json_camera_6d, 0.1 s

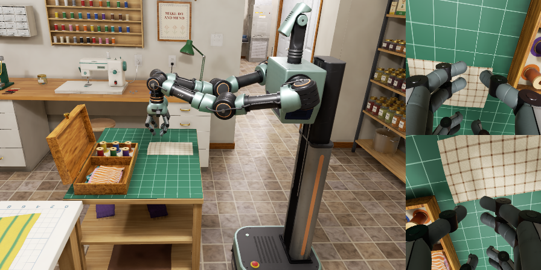R -215 -50 1564, -3 93 37, 100 5 -4, 16, tips 0 -17 145, 12 16 146, -12 16 146. L -209 -14 1478, -3 91 41, -99 2 -14, 16, tips 0 17 145, 12 -16 147, -12 -16 146. Base. Camera 1582, 3 -92 -40
{"right": {"position": [-0.215, -0.050, 1.564], "rotation": [0.054, -0.363, 0.930, 0.998, 0.050, -0.038], "gripper": 0.016, "thumb": [0.000, -0.017, 0.145], "index": [0.012, 0.016, 0.146], "middle": [-0.012, 0.016, 0.146]}, "left": {"position": [-0.209, -0.014, 1.478], "rotation": [0.136, 0.409, -0.902, -0.990, 0.024, -0.138], "gripper": 0.016, "thumb": [0.000, 0.017, 0.145], "index": [0.012, -0.016, 0.147], "middle": [-0.012, -0.016, 0.146]}, "base": [0.000, 0.000, 0.000]}

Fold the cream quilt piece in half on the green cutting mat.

{"right": {"position": [-0.215, -0.050, 1.564], "rotation": [0.054, -0.370, 0.928, 0.998, 0.050, -0.038], "gripper": 0.016, "thumb": [0.000, -0.017, 0.145], "index": [0.012, 0.016, 0.146], "middle": [-0.012, 0.016, 0.146]}, "left": {"position": [-0.210, -0.014, 1.479], "rotation": [0.136, 0.410, -0.902, -0.990, 0.025, -0.139], "gripper": 0.015, "thumb": [0.000, 0.017, 0.145], "index": [0.012, -0.016, 0.146], "middle": [-0.012, -0.016, 0.146]}, "base": [-0.025, -0.037, -0.003]}
